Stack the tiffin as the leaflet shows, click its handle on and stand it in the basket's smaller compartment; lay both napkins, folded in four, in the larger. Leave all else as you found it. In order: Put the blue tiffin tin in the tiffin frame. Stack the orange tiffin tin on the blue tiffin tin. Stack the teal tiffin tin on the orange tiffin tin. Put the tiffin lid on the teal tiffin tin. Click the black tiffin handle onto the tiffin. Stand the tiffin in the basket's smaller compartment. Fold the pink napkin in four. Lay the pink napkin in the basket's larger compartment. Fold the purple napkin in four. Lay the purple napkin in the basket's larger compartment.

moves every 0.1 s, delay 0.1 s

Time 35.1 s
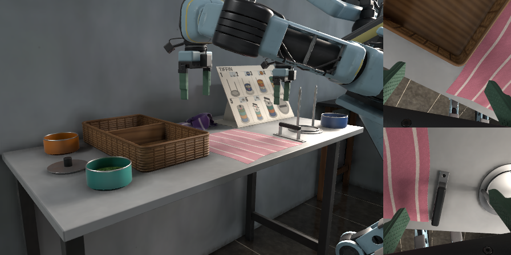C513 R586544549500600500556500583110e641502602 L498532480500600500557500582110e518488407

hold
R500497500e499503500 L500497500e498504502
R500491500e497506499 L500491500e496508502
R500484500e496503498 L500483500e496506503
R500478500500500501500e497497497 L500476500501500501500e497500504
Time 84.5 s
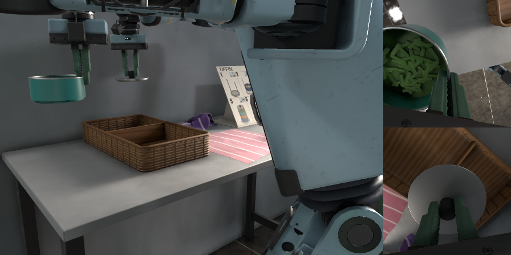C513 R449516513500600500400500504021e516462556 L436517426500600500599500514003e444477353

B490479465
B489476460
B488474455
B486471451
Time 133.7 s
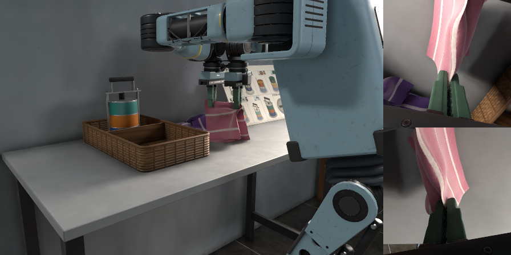C513 R537545523500600500558499582003e592479576 L515547539499600501442500419003e471485476

R495481494499477500500 L486481474500477500500
R494484494500477500500 L488484474500477500500
R493485494500477499500 L488486473499477500500e487490475
R492486495500477499500 L489486473500477500500e488489474
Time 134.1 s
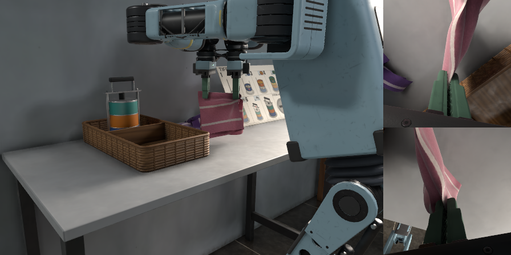C513 R535536520500600500526500596003e590475574 L509538528500600501473500404003e464481465

R491486495499477500500 L490486473500477500500
R490486495499478500500 L491486473500477500500
R490486495500478500500 L492486474499478500500
R491488495500480499500 L493487476499480500500
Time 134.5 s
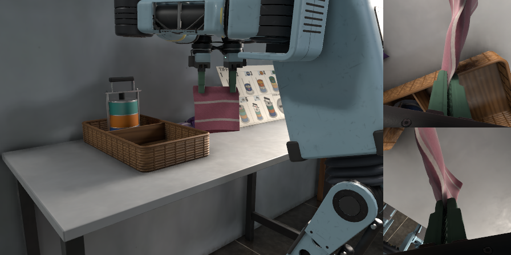C513 R530529518500600500489500599003e585472571 L504531515499600501511501401003e458477451

R493491496500485499500e494493494 L495491483500484500500
R495494498500490500500 L497494489500490500500
R498497500500495500500 L498497494500495500500
hold
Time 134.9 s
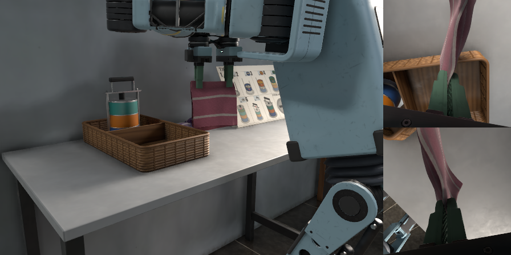C513 R527525517500600500468500595003e584470569 L502527508500600500531501405003e456475446

hold
hold
hold
hold
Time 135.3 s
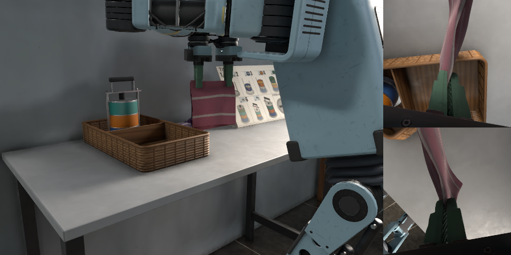C513 R527525517501600500468500595003e584470569 L502527508500600501532501405003e456475446

hold
hold
hold
hold
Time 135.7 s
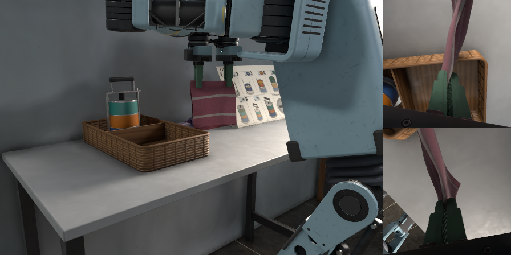C513 R527525517500600500468500595003e584470569 L502527508500600500532501405003e456475446

hold
B499503507
B496509522
B492516539
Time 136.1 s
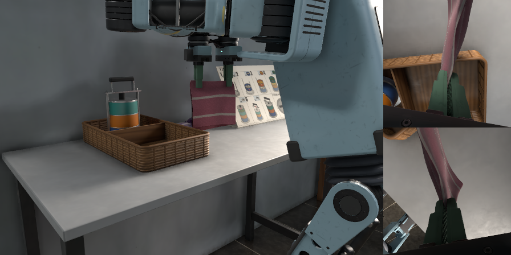C513 R527525516500600500468500595003e583470569 L501527507500600500532500405003e456475444

R499500496 B488523553
L499500497500500500500 B486527563
B485528567
L500500500 B486527566
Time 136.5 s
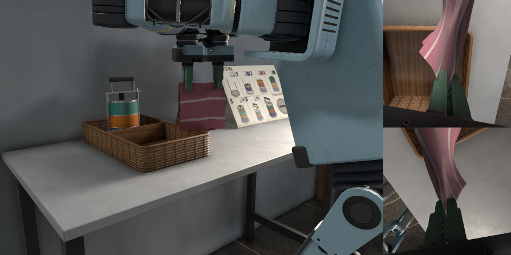C513 R515525497501600500454500589003e563470557 L491527484500600500546500411003e455475416

B488525559
B490520547
B493513531
B497505514
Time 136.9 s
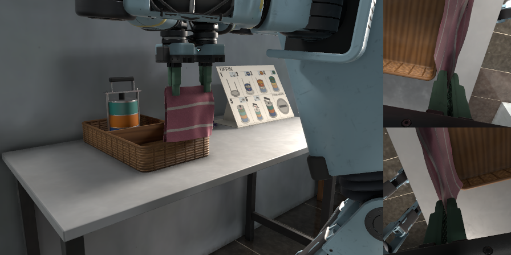C513 R505525471501600500439500580003e541470539 L483527454500600500561500421003e460475381

hold
hold
hold
hold
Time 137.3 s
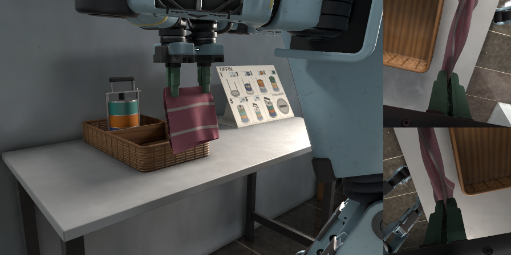C513 R504525468501600500438500578003e538470537 L483527451500600500563500422003e462475377

hold
hold
hold
hold
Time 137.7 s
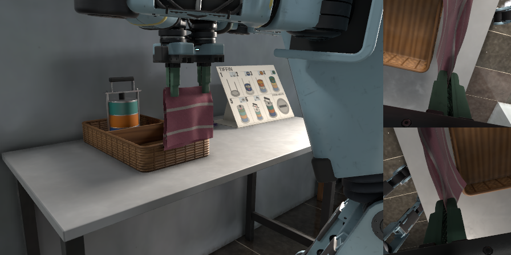C513 R504525468501600500437500578003e538470537 L483527451500600500563500422003e462475377

hold
hold
R500500500
hold
